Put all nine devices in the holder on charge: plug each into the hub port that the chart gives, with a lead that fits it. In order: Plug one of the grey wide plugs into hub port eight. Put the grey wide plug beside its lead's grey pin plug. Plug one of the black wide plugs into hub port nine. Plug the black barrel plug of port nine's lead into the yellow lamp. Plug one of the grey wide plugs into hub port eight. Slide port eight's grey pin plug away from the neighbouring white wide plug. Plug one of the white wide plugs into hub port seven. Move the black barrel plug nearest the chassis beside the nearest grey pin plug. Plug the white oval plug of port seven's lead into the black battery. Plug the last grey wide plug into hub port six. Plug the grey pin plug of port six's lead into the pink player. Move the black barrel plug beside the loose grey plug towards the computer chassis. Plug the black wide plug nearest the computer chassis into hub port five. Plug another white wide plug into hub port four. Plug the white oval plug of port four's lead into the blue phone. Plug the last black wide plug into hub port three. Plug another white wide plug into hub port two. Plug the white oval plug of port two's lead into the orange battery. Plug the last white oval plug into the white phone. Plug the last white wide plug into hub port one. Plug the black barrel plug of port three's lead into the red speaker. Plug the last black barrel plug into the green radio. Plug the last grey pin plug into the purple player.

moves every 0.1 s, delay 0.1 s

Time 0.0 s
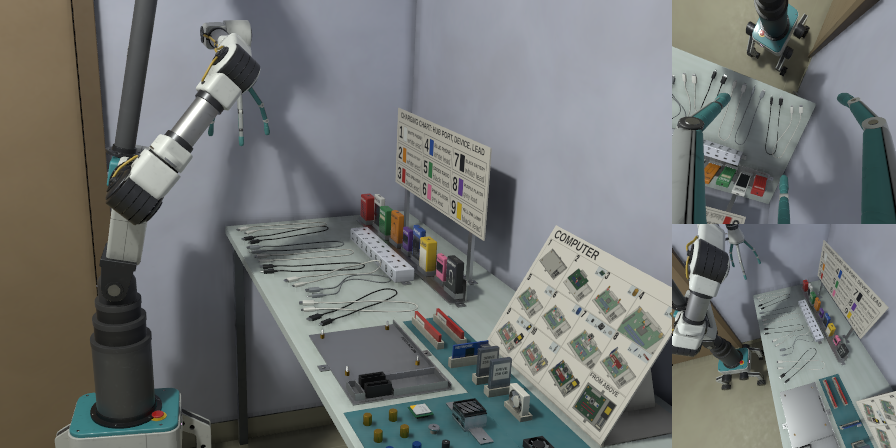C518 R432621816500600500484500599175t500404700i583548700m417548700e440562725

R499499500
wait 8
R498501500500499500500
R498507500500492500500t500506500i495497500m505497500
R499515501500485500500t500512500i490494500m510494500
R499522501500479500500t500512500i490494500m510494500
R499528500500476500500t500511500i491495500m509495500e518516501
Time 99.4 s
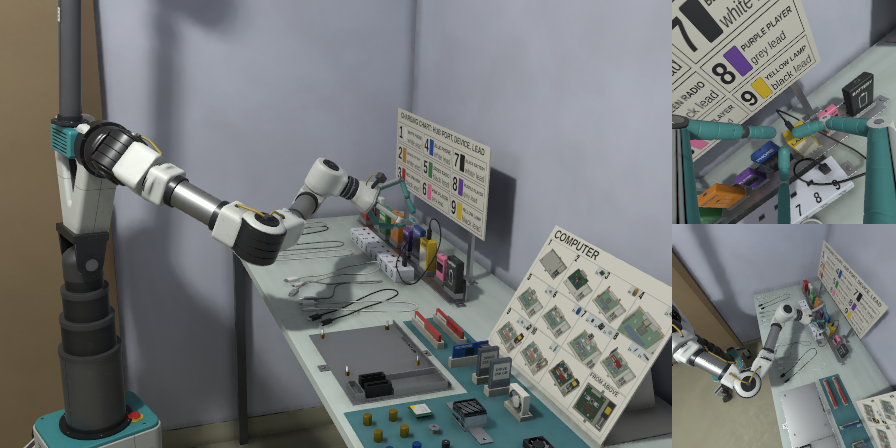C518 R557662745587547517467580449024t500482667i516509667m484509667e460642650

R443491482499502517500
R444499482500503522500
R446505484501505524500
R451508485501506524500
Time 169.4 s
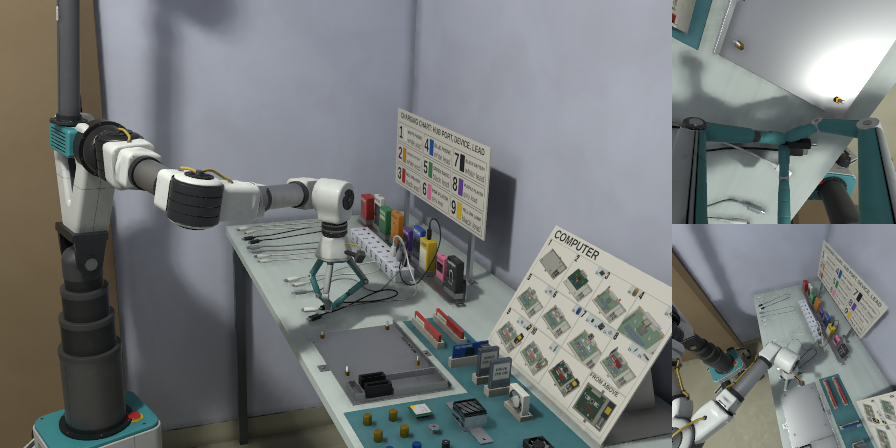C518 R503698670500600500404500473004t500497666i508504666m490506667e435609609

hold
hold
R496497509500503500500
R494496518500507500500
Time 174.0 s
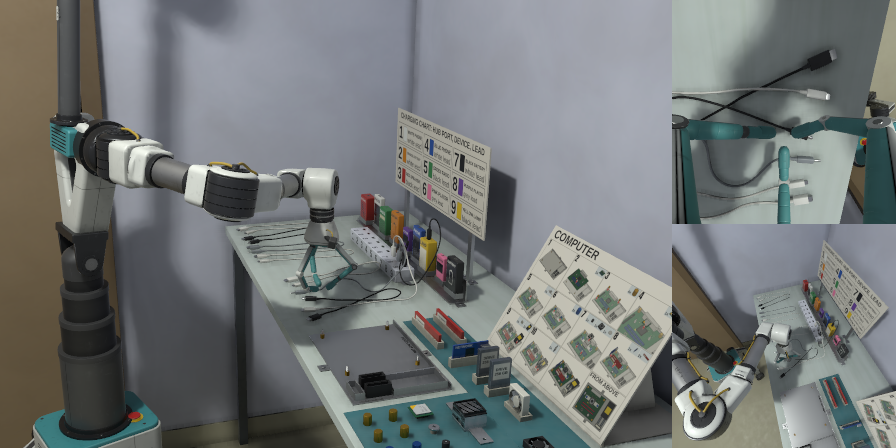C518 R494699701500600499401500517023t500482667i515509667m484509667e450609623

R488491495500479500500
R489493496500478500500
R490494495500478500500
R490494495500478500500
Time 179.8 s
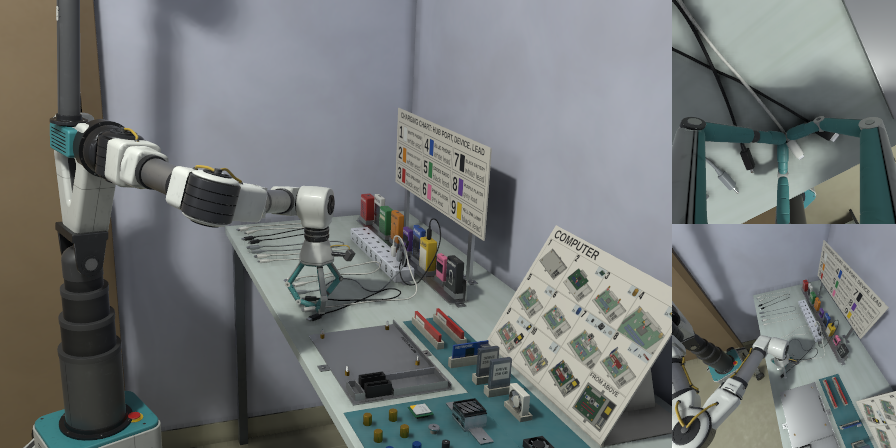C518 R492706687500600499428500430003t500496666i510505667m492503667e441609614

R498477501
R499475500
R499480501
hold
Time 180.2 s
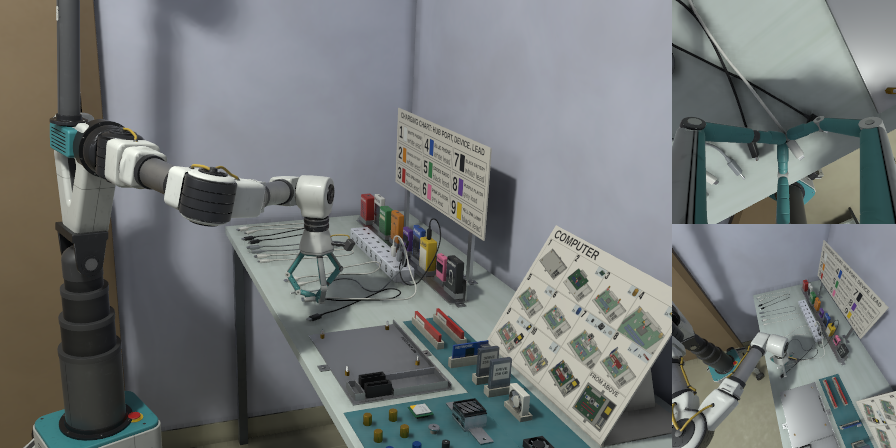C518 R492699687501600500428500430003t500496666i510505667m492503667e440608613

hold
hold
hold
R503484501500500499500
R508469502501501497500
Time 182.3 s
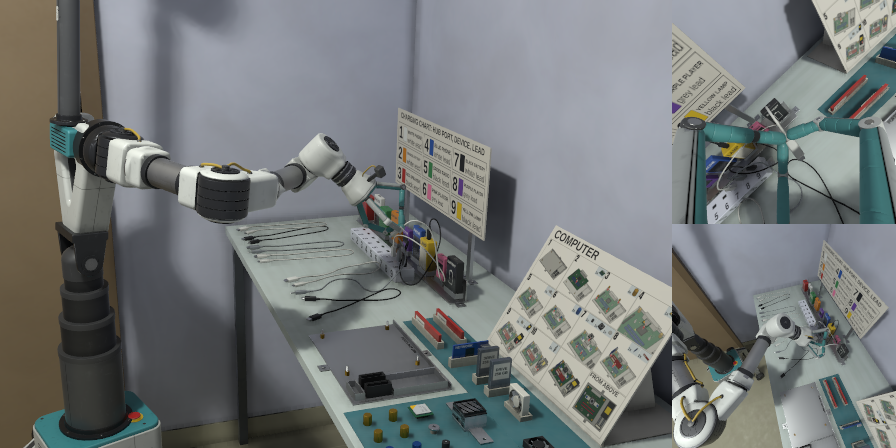C518 R550655700576565503444567452003t500496665i510504667m492503667e447609620

R561505517507503476500
R561513518507502478500
R556521517505501482500
R549526515503500486500
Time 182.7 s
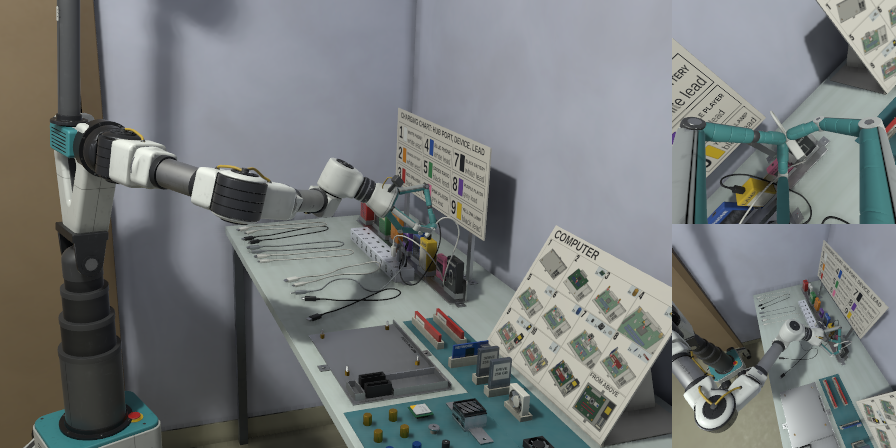C518 R572655705590543504462583459003t500496665i510504667m492503667e454613628

R536526511502500491500
R524522508
R513514504
hold
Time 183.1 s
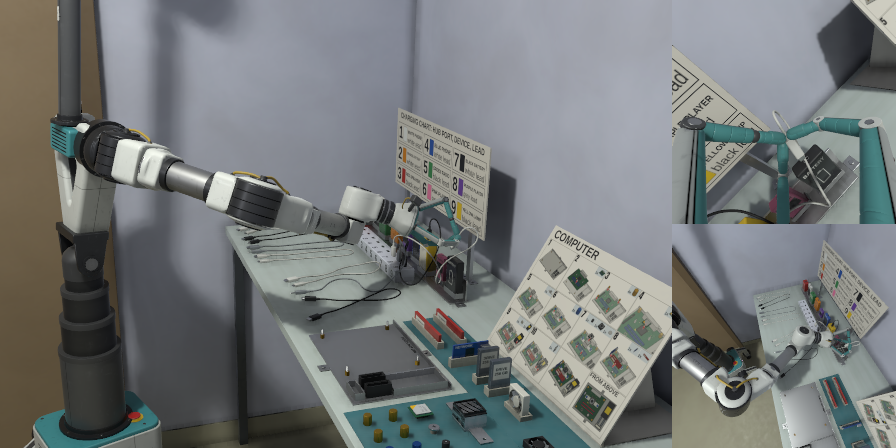C518 R586664710595532505472588462003t500496665i510504667m492503667e460619638

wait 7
R498497500
hold
hold
hold
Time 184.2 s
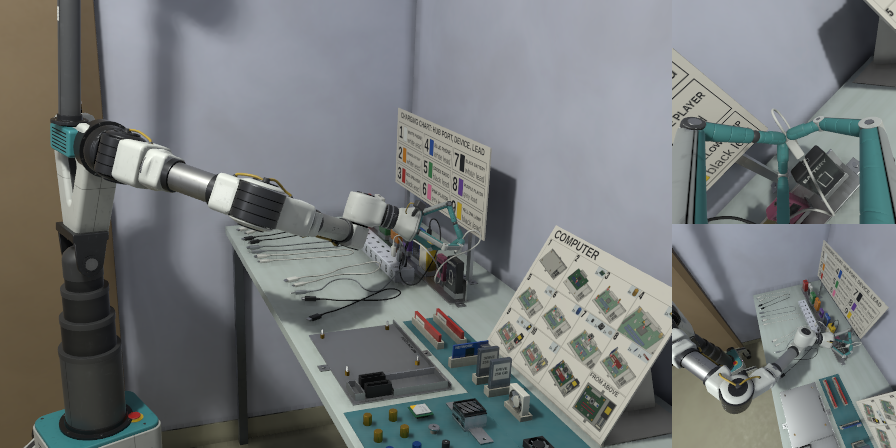C518 R588665710595531505473588462003t500496665i510504667m492503667e461620640

hold
R497498500501499499500
R495497500503498496500
R493498500505496494500
R492497501506495493500
R491498502507495493500
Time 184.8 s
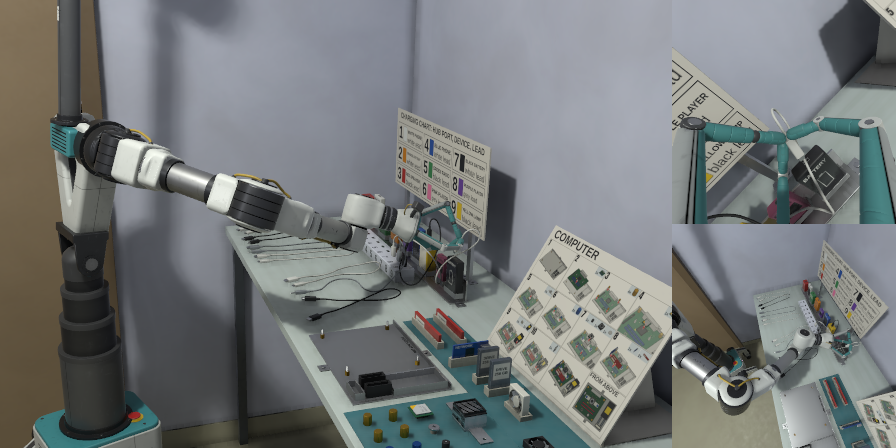C518 R587665710596528507476590464003t500496665i510504667m492503667e460620638

R491498502506496494500
R491499502504497495500
R494500502
R497501503501498498500
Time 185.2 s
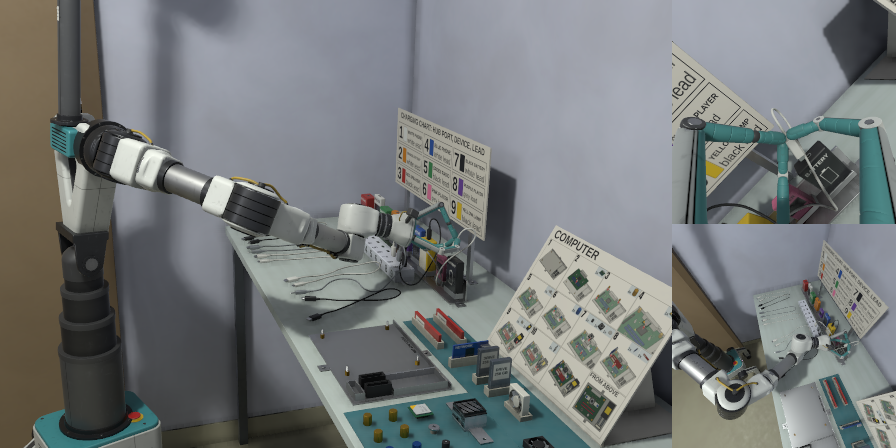C518 R585664711597521513484594469003t500496665i510504667m492503667e458621635

R500502503
R501502503
R502502503
R502502503
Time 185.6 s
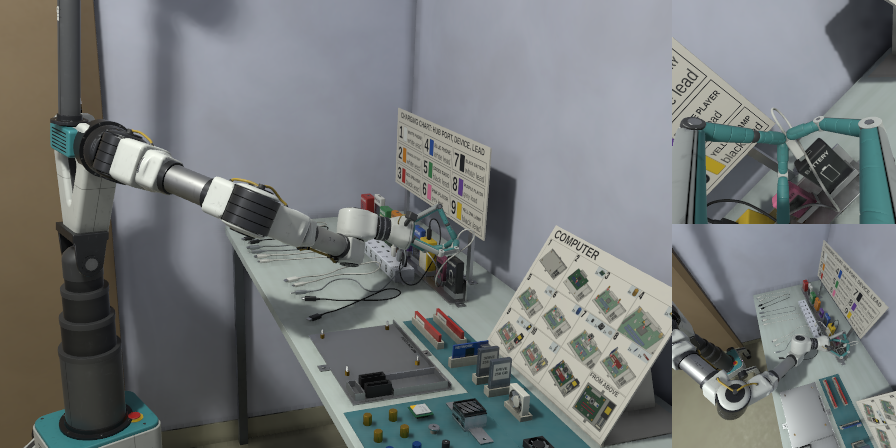C518 R584665712597519515486594470003t500496665i510504667m492503667e458622636

R502503503
R502503503
R502502501
R502500499
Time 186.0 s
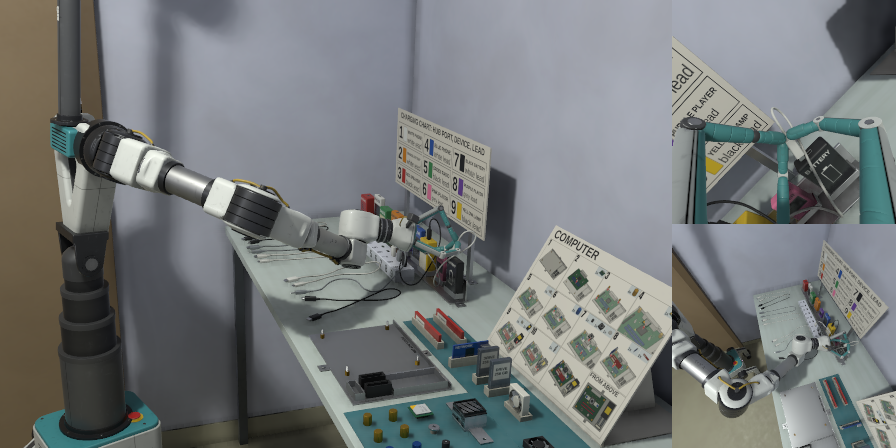C518 R586667713597519515486594470003t500496665i510504667m492503667e459623637

R502498497
R502498496
R503498495
R503498495
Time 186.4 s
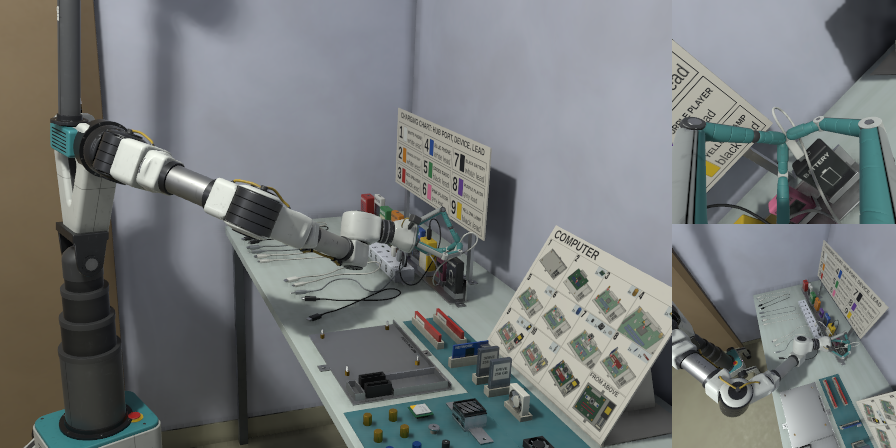C518 R587667712597519515486594470003t500496665i510504667m492503667e459623637

R502498495
R502498495
R502498495
R502498495
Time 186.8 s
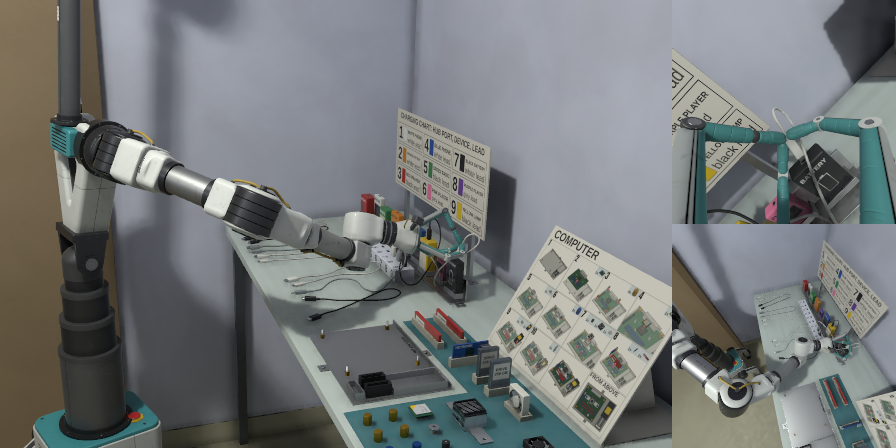C518 R588667710597519515486594470003t500496665i510504667m492503667e459623637

R500498498
R498498501
R496498504
R495498505
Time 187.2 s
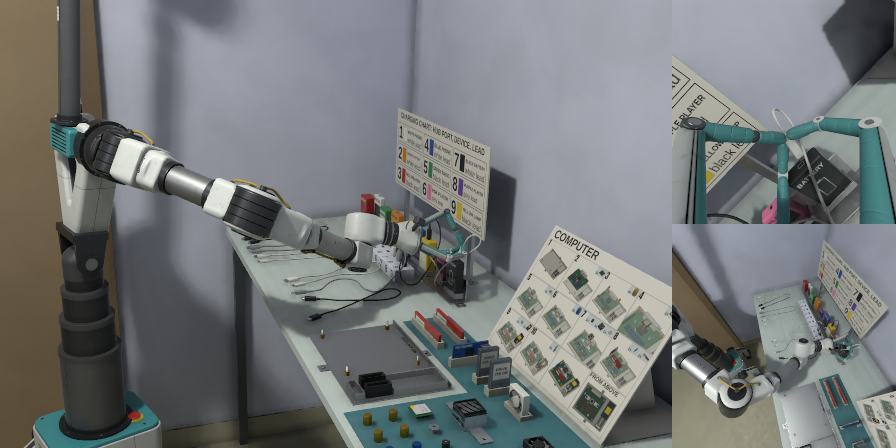C518 R589667709597519515486594470003t500496665i510504667m492503667e459623637

hold
R497499503
R498500501
R498501501
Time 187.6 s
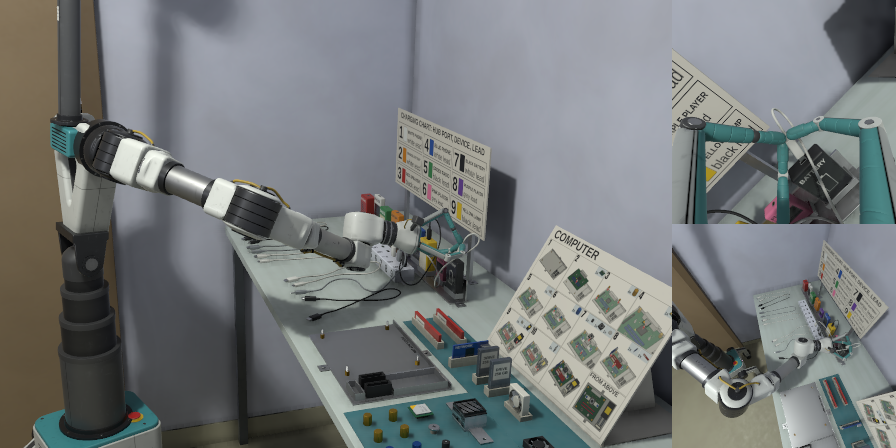C518 R588667710597519515486594470003t500496665i510504667m492503667e459623637

R498501500
R498502501
hold
hold
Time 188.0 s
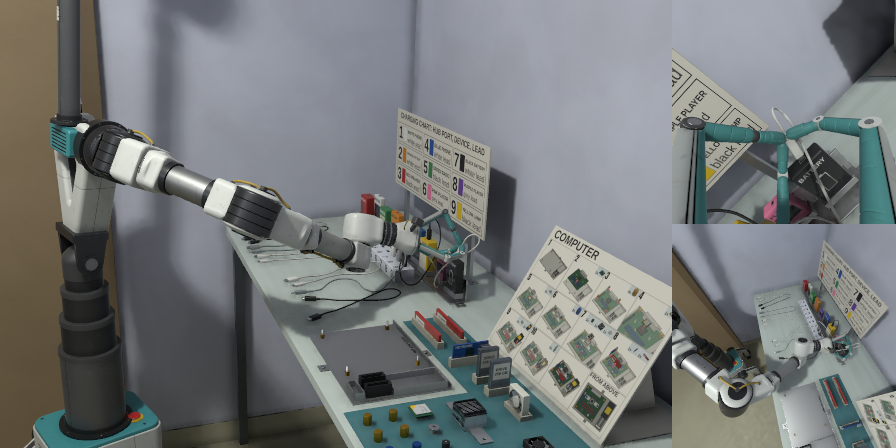C518 R588668710597519515486594470003t500496665i511504667m492502667e459623637

hold
hold
R497500501498501503500t500502500i494499498
R496499501495502507500
R494499502493503510500m505500498
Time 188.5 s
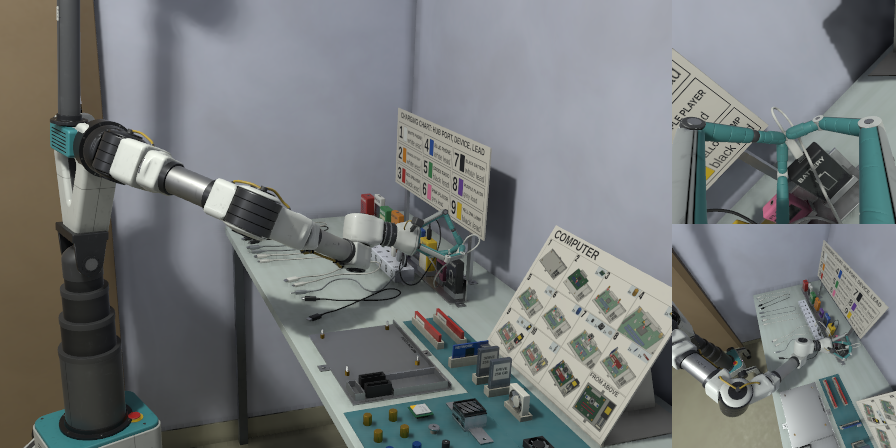C518 R588668710597520515485594469003t500496666i511503667m492502667e459623637

R493500502492503511500t500503499i493499497m506499497
R492500503491503512500
R492501503491503512500t500503498m507499496
R493502503491503513500i492498496e507488509
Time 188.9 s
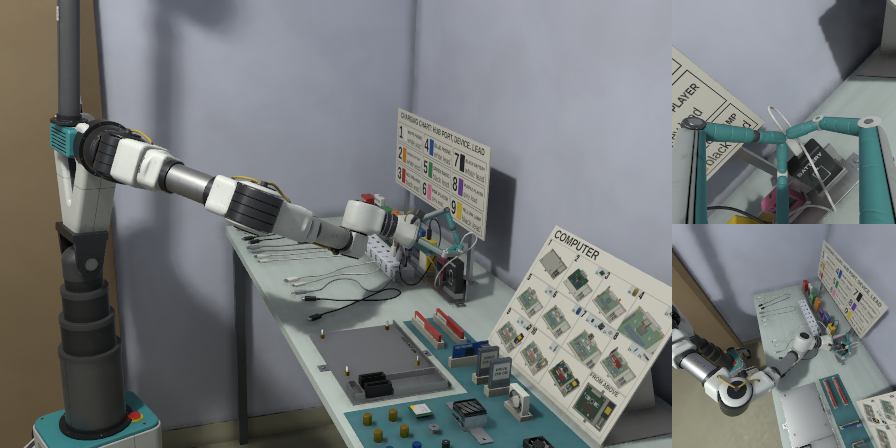C518 R587669711594532510474589463003t500496666i511503668m492502668e460621638

R494503503491503513500
R495504501493502510500t500503499
R496506500
R497507499
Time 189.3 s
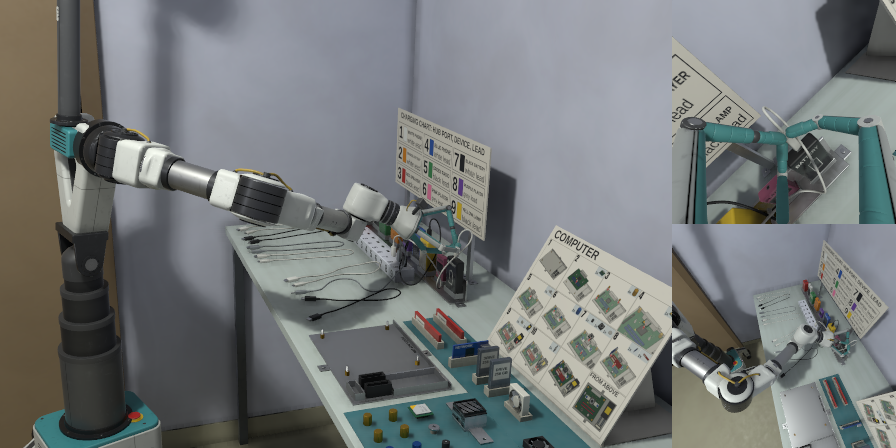C518 R585670711589545504461581456003t500497665i512502668m493501667e462617641

R497509498
R498510498
R498512498
R498513498
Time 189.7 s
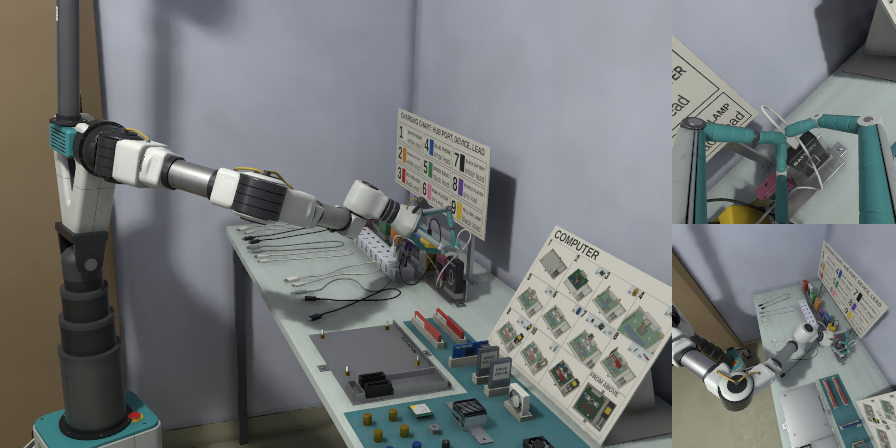C518 R584671711588547503460579455003t500496665i513500667m493500667e462617641

R499514498
R499514498
hold
hold
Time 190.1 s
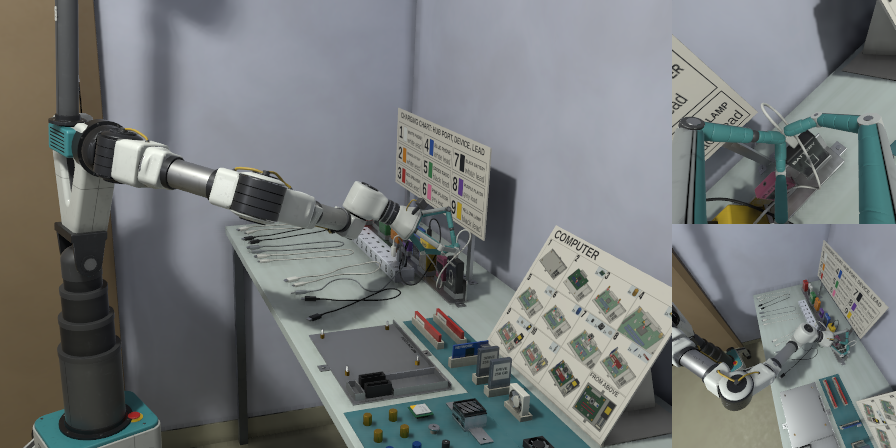C518 R584671711588547503460579455005t500495665i513499666m493499667e463617642

hold
hold
hold
hold
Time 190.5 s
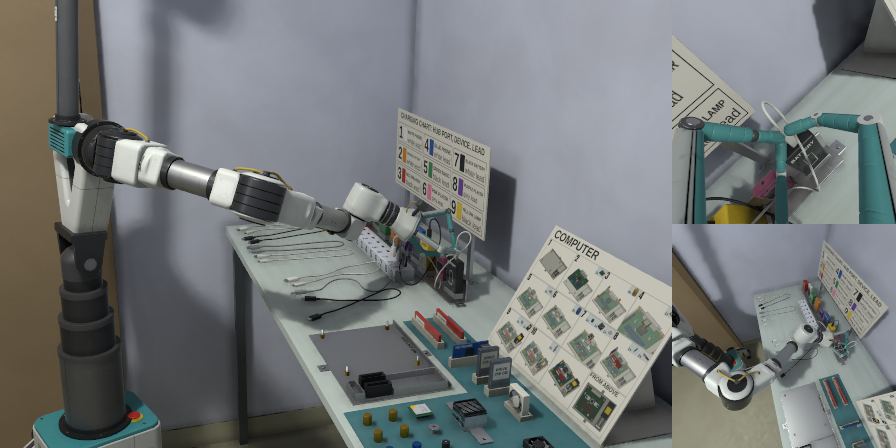C518 R584673711588547503459579455005t500495666i514499666m492500667e463618642

R499504499
R498500500500499500500t500502499i492504498m504502497
R498499500t500495501i497507500m498506499
Rt500488502i501509501m494508500
Rt500487502i504507501m493508501
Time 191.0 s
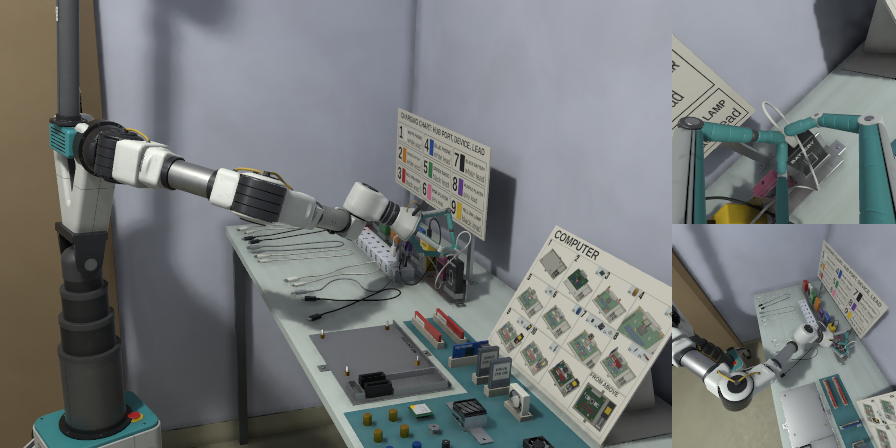C518 R584672711588547503459579454008t500493666i514500666m491503666e462617641

R498499500t500491501i504508502m493505501
R497499500t500497500i503508503m497502501
R497498499i502509503
R495498499t500501500i501509503
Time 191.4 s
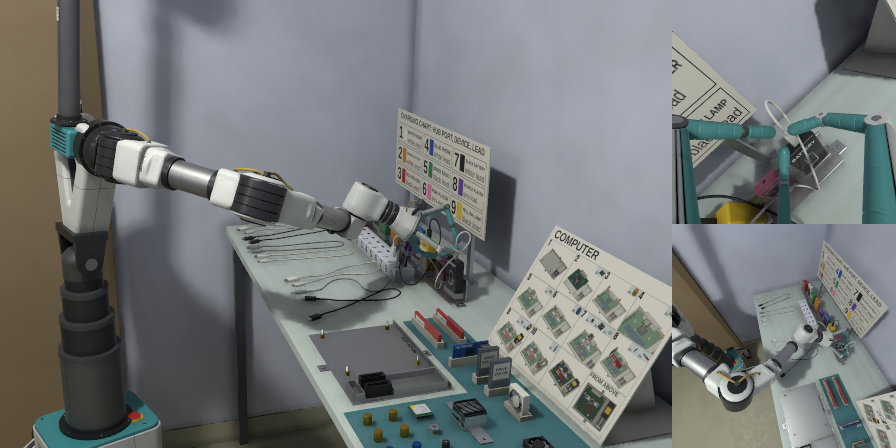C518 R584672711588547503459579454024t500481668i517503666m484510668e462617641

R494497499i500510503
R492494499i498501500m500499500
R489492500i498498499
R487491499
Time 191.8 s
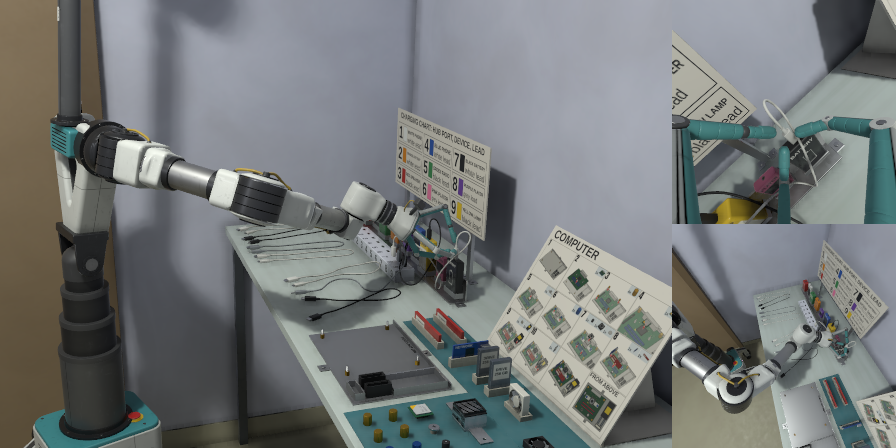C518 R582672711588547503459579454025t500482668i517512669m484509668e462617640

R485490500i499498499
R483490500
R482489501
R481484503
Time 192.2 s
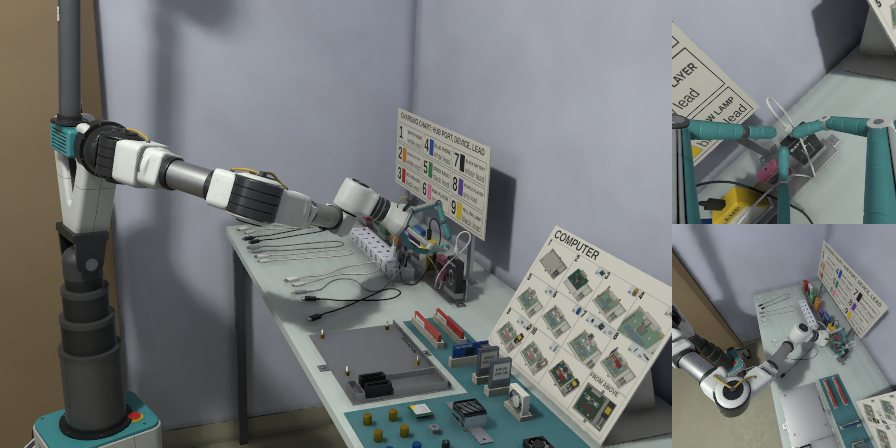C518 R578669711588547503460579454024t500482668i516509668m484509668e460616637

R479479508
R470477518
R460478528500500501500
R451483537500500504500
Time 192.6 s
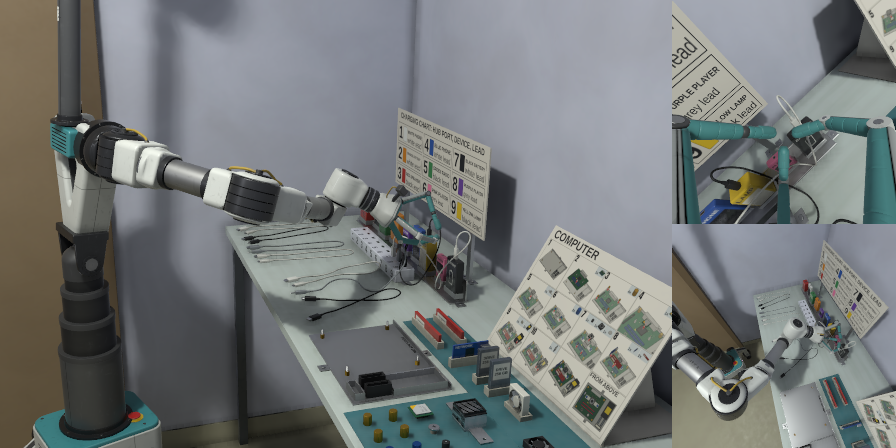C518 R570663714588547504460579454024t500482668i516509668m484509668e459615635

R446489543499500508500
R444494546499500512500e513494522
R444499547498500516500
R444502546497499518500
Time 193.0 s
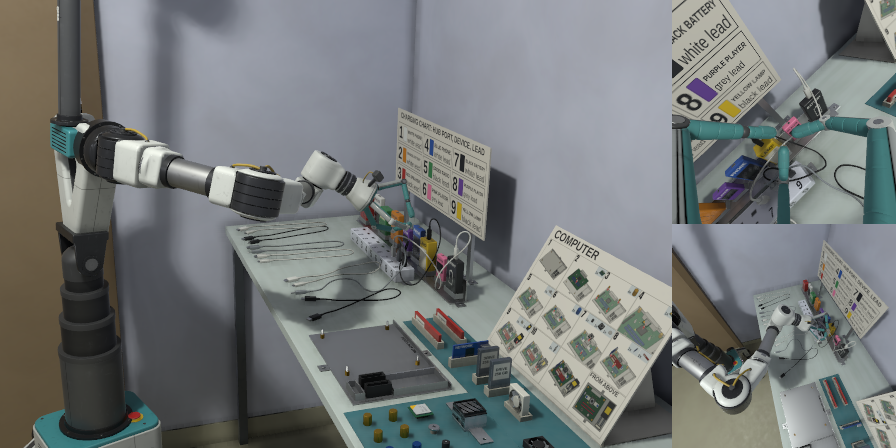C518 R553661728584555504453575454024t500482668i516509668m484509668e461614639

R444505546497499520500
R445506546497498521500
R446508546497498522500
R446509545497498522500e515491540
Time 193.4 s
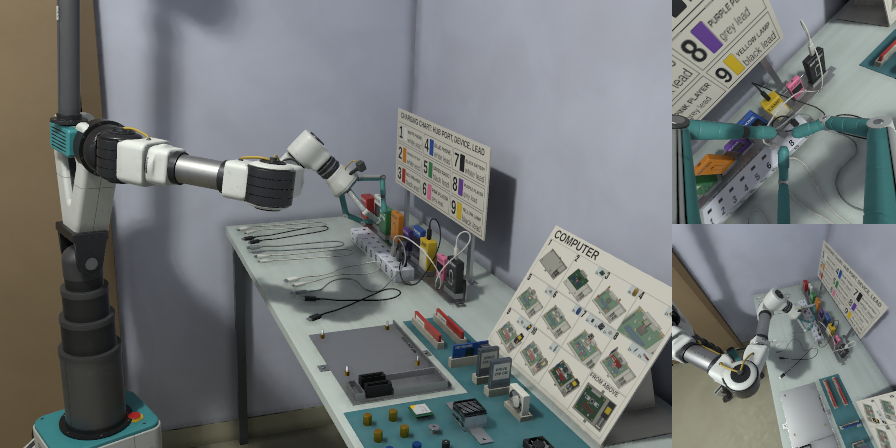C518 R535664743570571503439562451024t500482668i516509668m484509668e467612649

R446511545497497523500
R447512545497497523500
R447513545497497523500
R447514544497497523500
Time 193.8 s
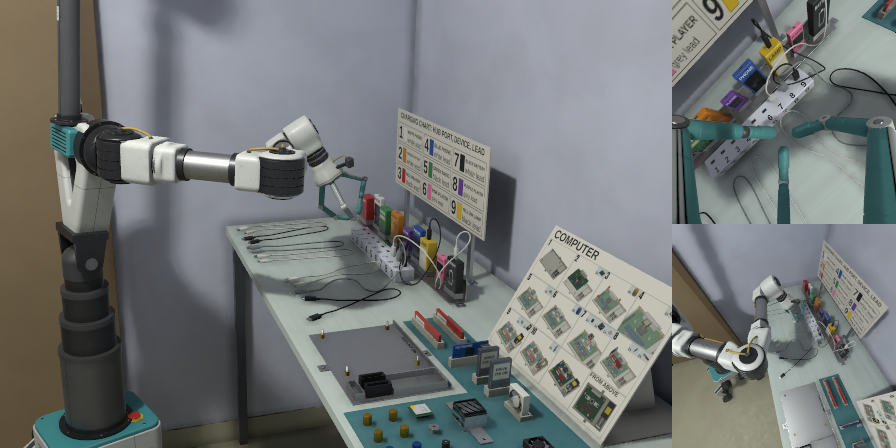C518 R517669758550587503427544448024t500482668i516509668m484509668e472609663

R447516544498497523500
R447517544498497522500
R447519544498497521500e503505543
R448520543499497520500e502506542
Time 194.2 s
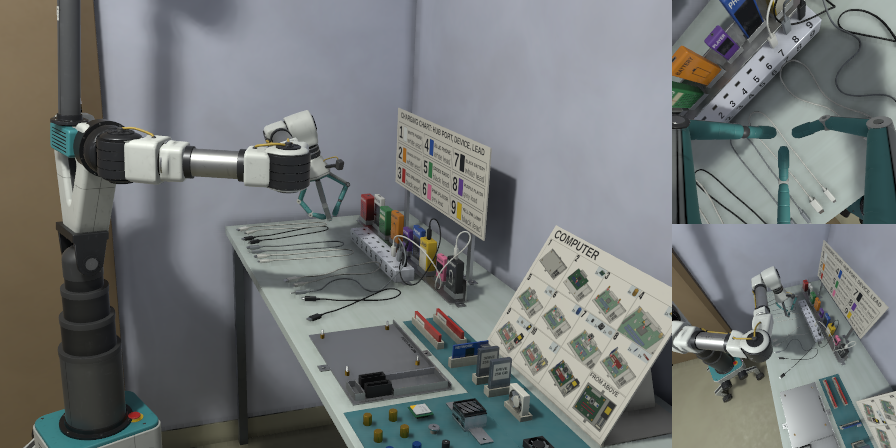C518 R499675772527596501420523444024t500482668i516509668m484509668e474610678

R448522543499497519500
R448524542499497517500
R449526541500497514500
R451527538500498509500
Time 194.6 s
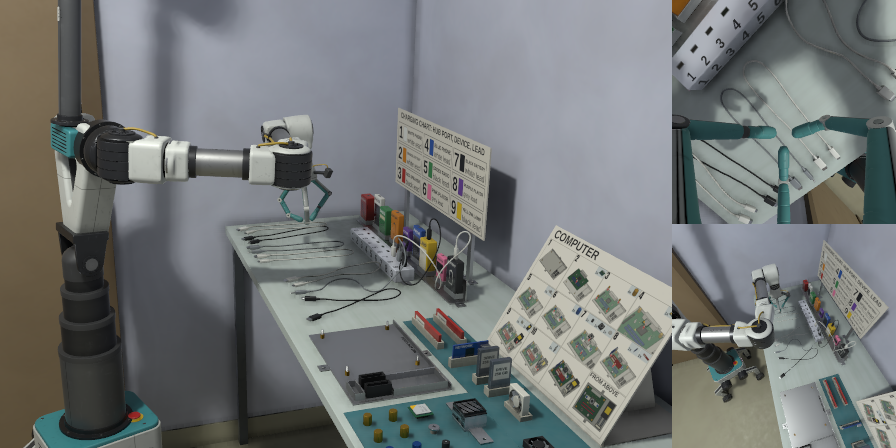C518 R481683786506600500419505441024t500482668i516509668m484509668e475612692

R455528532500498505500
R464526524
R474522515
R485513508
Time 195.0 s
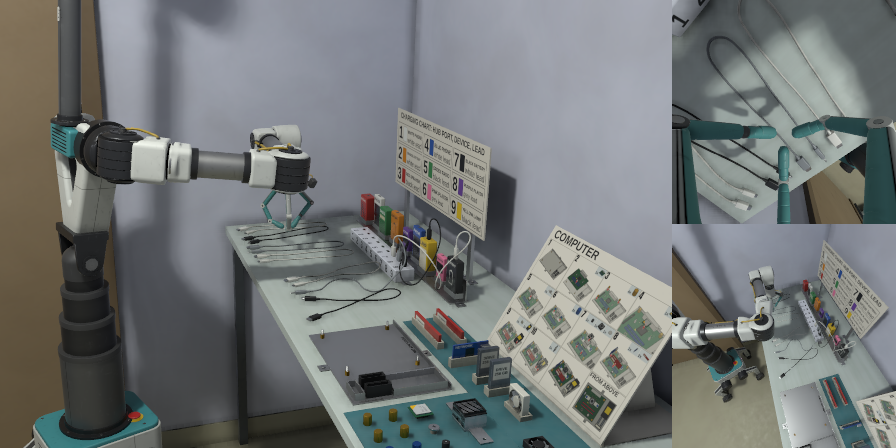C518 R467692796500600500420500440024t500482668i516509668m484509668e473618704

R492506503
hold
hold
hold
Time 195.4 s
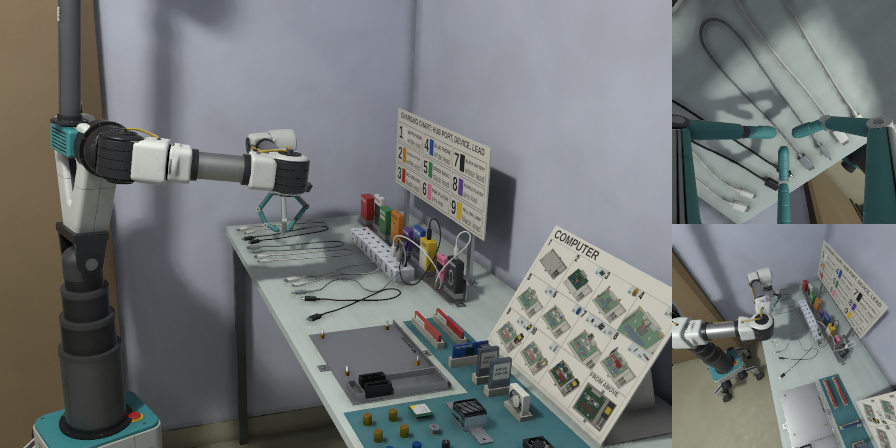C518 R464695798500600500420500440024t500482668i516509668m484509668e472620706

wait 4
R499500501
hold
hold
R499499500
hold
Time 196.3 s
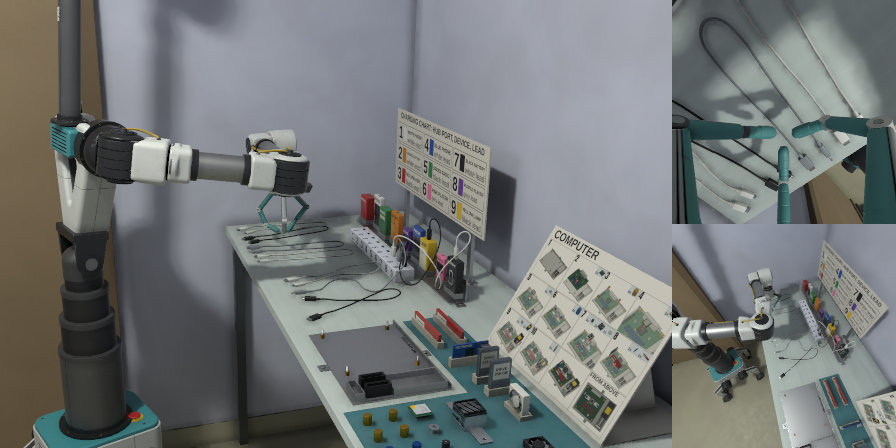C518 R464695798500600500420500440024t500482668i516509668m484509668e472621706

hold
R490501500
R481503500e499501501
R470507501e498503503
R464510501500499500500
R463516501
